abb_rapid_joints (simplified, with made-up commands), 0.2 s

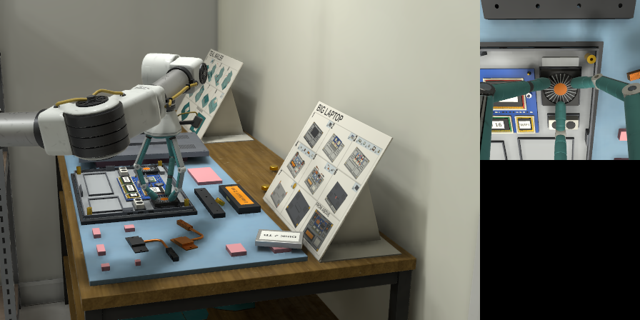R joints 112 45 -86 98 -84 98 -4, 573 -148 46, 1 0 -100, -53 -85 -1, 32, tips 0 -22 199, 20 12 198, -19 12 198. Torso joints 163. Base. Camera 255 -1649 553, 31 91 -27, 95 -32 1
MoveAbsJ [112.0,44.7,-86.3,98.0,-84.1,97.6,-4.3], v10, fine, tool0;
g_MoveTo 32.2;
Set_thumb [0.0,-21.6,198.6];
Set_index [19.8,12.2,198.1];
Set_middle [-19.1,12.1,198.0];
Set_torso [163.3];
Set_base [0.0,0.0,0.0];

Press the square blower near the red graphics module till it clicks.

MoveAbsJ [112.1,44.7,-86.2,98.1,-84.0,98.0,-4.2], v20, fine, tool0;
g_MoveTo 40.7;
Set_thumb [0.0,-27.6,199.6];
Set_index [22.9,12.2,200.2];
Set_middle [-24.1,13.1,200.0];
Set_torso [162.0];
Set_base [-0.2,0.0,0.0];
